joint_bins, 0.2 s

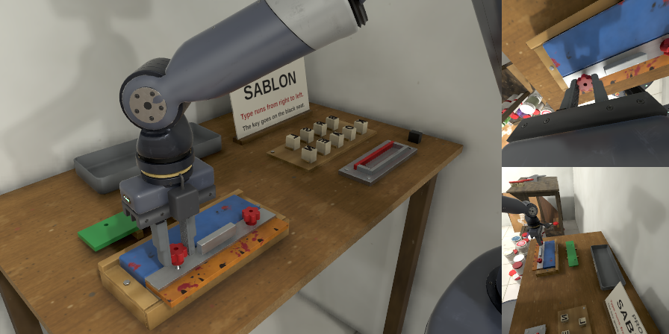R joints -40 43 76 0 62 -136, 449 326 81, 0 0 -100, -7 -100 0, 26. Torso joints 488. Base. Camera 44 571 455, 64 -61 -47, -69 -72 -1

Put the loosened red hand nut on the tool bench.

129 123 125 128 137 131 38 128 128 128 128
